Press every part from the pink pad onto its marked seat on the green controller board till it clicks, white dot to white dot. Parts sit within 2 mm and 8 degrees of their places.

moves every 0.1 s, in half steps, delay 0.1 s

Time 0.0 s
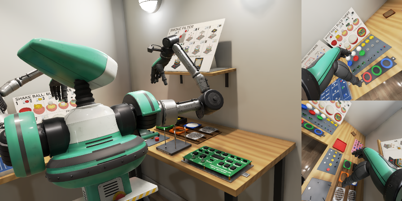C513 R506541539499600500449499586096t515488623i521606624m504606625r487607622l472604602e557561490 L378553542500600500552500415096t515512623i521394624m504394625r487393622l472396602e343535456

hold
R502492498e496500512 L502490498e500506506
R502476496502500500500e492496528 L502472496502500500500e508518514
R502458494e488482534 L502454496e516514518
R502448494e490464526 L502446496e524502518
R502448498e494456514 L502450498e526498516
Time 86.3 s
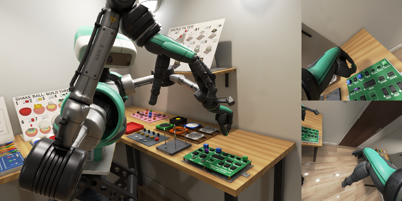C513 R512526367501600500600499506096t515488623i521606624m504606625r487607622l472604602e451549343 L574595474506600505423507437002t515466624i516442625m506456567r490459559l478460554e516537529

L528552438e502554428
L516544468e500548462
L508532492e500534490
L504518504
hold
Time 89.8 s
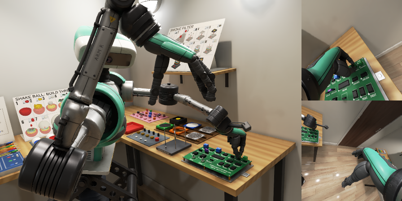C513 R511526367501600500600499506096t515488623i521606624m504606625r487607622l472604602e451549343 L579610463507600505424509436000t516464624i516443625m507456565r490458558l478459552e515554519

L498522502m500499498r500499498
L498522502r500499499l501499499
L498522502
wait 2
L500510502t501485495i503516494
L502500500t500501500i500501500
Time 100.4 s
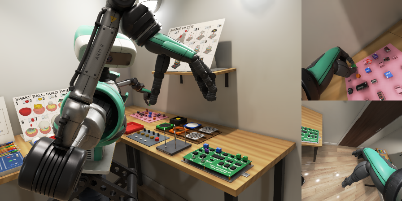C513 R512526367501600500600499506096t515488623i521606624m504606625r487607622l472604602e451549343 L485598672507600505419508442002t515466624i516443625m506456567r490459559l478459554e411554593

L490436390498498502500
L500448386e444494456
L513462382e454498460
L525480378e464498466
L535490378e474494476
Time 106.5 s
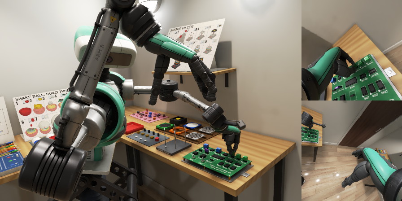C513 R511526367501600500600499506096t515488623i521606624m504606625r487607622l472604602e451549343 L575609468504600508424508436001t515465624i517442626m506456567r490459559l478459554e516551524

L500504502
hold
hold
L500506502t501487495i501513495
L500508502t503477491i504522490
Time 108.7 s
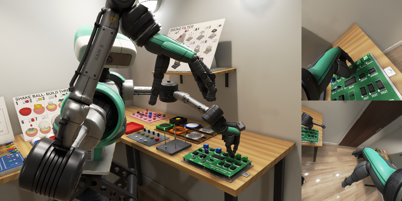C513 R511526367501600500600499506096t515488623i521606624m504606625r487607622l472604602e451549343 L575610469504600508424508436006t515468624i516439625m506455564r490457556l478458551e516551524

L500494500t500501500
L500488500m500500502r500501502l500501502
L500478500m500503504r500502504l500501503
L498466504m500501504r500503504l501502505e502478508
L488448524m500500503r500501505l501501503e502468532
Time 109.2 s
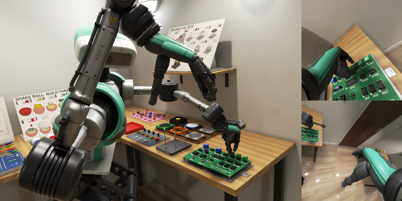C513 R511526367501600500600499506096t515488623i521606624m504606625r487607622l472604602e451549343 L575607469504600508424508436007t515469624i516437625m507457567r490459559l478459553e516549525

L478438548t500503500i500497500m500500502r500500504l501502503e498466562
L466436578m500500502r500500504l501501503e490466592
L456438600500502500500i499498500m500500502r500500502e480470612
L454440610m500500502r500500502l500500502e465454618
L452446612500502502500m500500502e454452614
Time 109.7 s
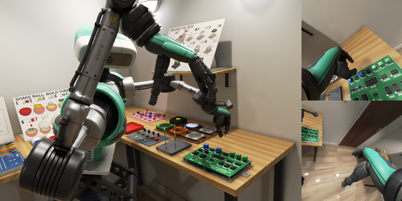C513 R512526367501600500600499506096t515488623i521606624m504606625r487607622l472604602e451549343 L568592484505600508423509436011t515472624i516435625m507457570r490460565l479461558e514542544

L450460612t500500501m500500502e444468610
L448478616m500500502e434488608
L447490620500502502500m500500502e420500608
L447498622m499500502e406504604
L447500624
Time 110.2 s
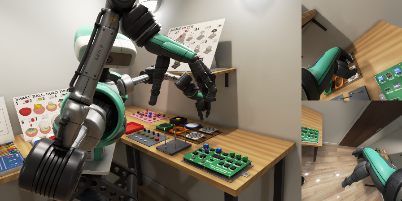C513 R512526367500600500600500506096t515488623i521606624m504606625r487607622l472604602e451549343 L554583519505600507422508438011t515472625i515434625m507457573r490460566l479461559e493535580

L447500622500502502500
L447500620
L447500620500502500500
L447500618
L445498618
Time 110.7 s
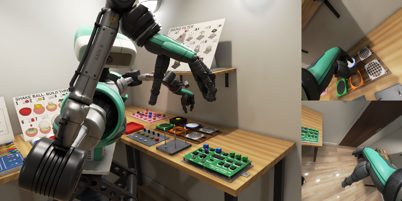C513 R512526367501600500600499506096t515488623i521606624m504606625r487607622l472604602e451549343 L540583552505600506421508439011t515472625i515434625m506457574r490460566l479461559e457542599

L440498616
L434500612500502500500
L428500608e358534475
L420500604
L416500598500502500500
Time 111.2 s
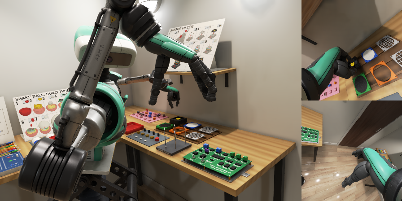C513 R511526367501600500600499506096t515488623i521606624m504606625r487607622l472604602e451549343 L525583580505600506420508440011t515472625i515434625m506457574r490460566l479461559e425548598

L412500596
L410498596e402526434
L412498596500502500500e426524438
L420500600e448518450
L428502608e468514466
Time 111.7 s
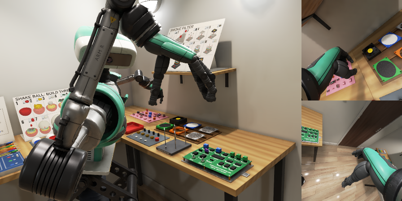C513 R511526367501600500600499506096t515488623i521606624m504606625r487607622l472604602e451549343 L499583610506600505419508442011t515472625i515434625m506457574r490460566l479461559e393556580

L440510614500502502500e488510486
L454518616500502500500e504506502
L464538614e514508512
L474558612500500500500e522508520
L488566610500502500500e536506532
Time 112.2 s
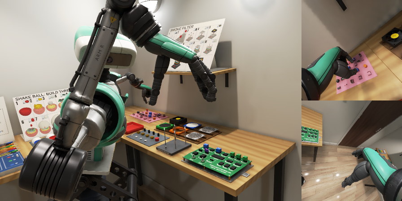C513 R511526367501600500600499506096t515488623i521606624m504606625r487607622l472604602e451549343 L485590641505600504418507443011t515472625i515434625m506457574r490460566l479461559e394558580

L500568606e550510538
L512566592
L518558572
L512544540502500500500
L506530514
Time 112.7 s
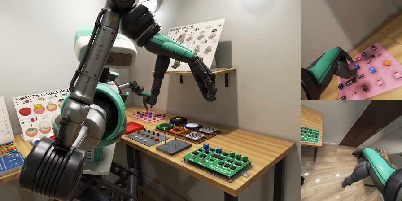C513 R512526367501600500600499506096t515488623i521606624m504606625r487607622l472604602e451549343 L486607665505600503418506444011t515472625i515434625m506457574r490460566l479461559e407560589

L502516500
hold
hold
hold
hold
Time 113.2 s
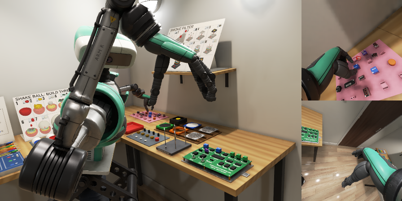C513 R511526367501600500600499506096t515488623i521606624m504606625r487607622l472604602e451549343 L486610666505600504418507444011t515472625i515434625m506457574r490460566l479461559e407560589

hold
hold
L502498500
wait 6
L500512498500498500500
L500524498
L500524500500498500500
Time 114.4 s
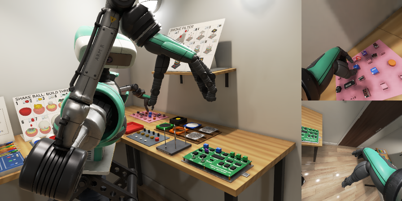C513 R511526367501600500600499506096t515488623i521606624m504606625r487607622l472604602e451549343 L487611666505600504418507443011t515472625i515434625m506457574r490460566l479461559e407560589

L502516500
L500508500
L500504500
hold
L500500500
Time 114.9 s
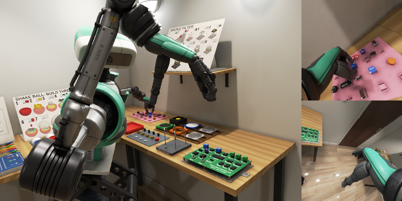C513 R511526367501600500600499506096t515488623i521606624m504606625r487607622l472604602e451549343 L487615666505600504418507442011t515472625i515434625m506457574r490460566l479461559e408561589

Lt500496500i500503500
Lt500494500i501505500
Lt500494500i501505500
Lt500494500i501505500
Lt500498499i500501499
Lt500494498i500505498m500500499r500500499l500500499
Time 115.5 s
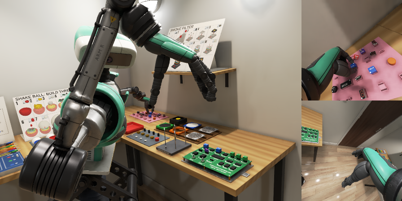C513 R511526367501600500600499506096t515488623i521606624m504606625r487607622l472604602e451549343 L487615666505600504418507442004t515466625i516438626m506457574r490460566l479461559e408561589

Li500506498m501500497r500500497l501500497
hold
Lm500500497r500500497l501499497
Lm500500497r500500497
Lm500500497l500499498
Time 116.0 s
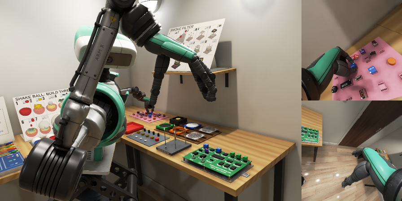C513 R511526367501600500600499506096t515488623i521606624m504606625r487607622l472604602e451549343 L487615666505600504419507442003t515466625i515439625m506457570r490460562l479460555e408561589

hold
Lt501494498m500500498r500499498l500499499
L500496500
L500492500
L500484500
L500474500498500500500
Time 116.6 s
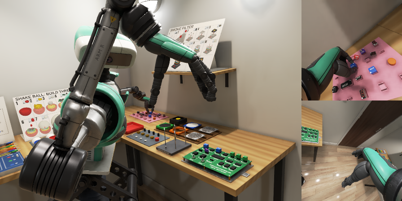C513 R511526367501600500600499506096t515488623i521606624m504606625r487607622l472604602e451549343 L487614666505600504419507442003t515466624i515439625m507456567r490459559l479459554e407560589

L504462484
L512452460500504502500e484494492
L520454430500508502500e474498484
L528464402498512502500e466496478
L532474384498516502500e468498478
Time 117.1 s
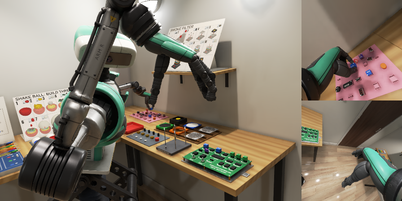C513 R511526367501600500600499506096t515488623i521606624m504606625r487607622l472604602e451549343 L490603654505600503416506446003t515466624i515439625m507456567r490459559l479459554e402559586

L537476378498518502500e472498480
L539482378500520502500e480498484
L541490378498522502500e490496492
L547496380498524502500e502496502
L554498384498526502500e512494512
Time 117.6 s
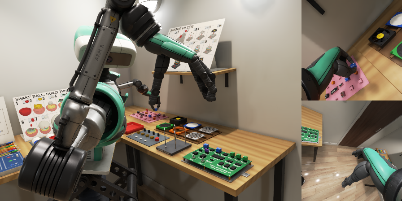C513 R511526367501600500600499506096t515488623i521606624m504606625r487607622l472604602e451549343 L499598625503600503409504460003t515466624i515439625m507456567r490459559l479459554e397558583

L562500388498526502500e528494524
L566502392498528502500e542494534
L568500392498530502500e552488538
L566498390498530502500e562482542
L564500390498532502500e572484538
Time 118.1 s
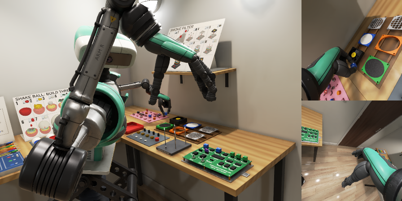C513 R511526367501600500600499506096t515488623i521606624m504606625r487607622l472604602e451549343 L515598594502600502401502484003t515466624i515439625m507456567r490459559l479459554e406556589

L564500392498532500500e578480538
L562498390498534500500e588474534
L560500388498536502500e598478528
L558500388498536500500
L556500386498536500500
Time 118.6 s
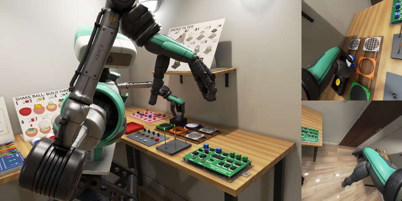C513 R511526367501600500600499506096t515488623i521606624m504606625r487607622l472604602e451549343 L534598560500600501402500519003t515466624i515439625m507456567r490459559l479459554e436548600

L554500386498538500500
L556498386498540500500
L556498386498542500500
L552498386498546500500
L544500386498548500500e608478460
